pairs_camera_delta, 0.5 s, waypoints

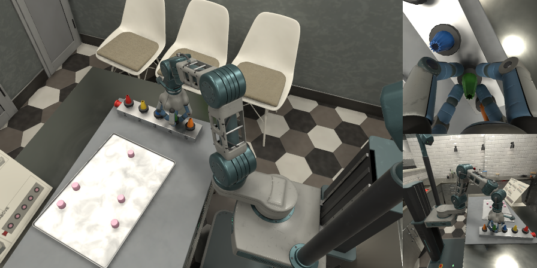R -111 -67 1198, -6 60 80, 99 11 -1, 34, tips 0 -27 157, 26 0 157, 0 27 157, -27 0 157. Base. Camera 993, 5 -60 -79

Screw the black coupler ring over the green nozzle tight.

position x=+1 y=-6 z=-9 rotation rx=+0.8 ry=-10.4 rz=-14.3 grip=+3 thumb thumb_x=+0 thumb_y=-2 thumb_z=+0 index index_x=+2 index_y=+0 index_z=+0 middle middle_x=+0 middle_y=+2 middle_z=+0 ring ring_x=-2 ring_y=+0 ring_z=+0 | base forward=+0 left=+0 turn_left=+0.0
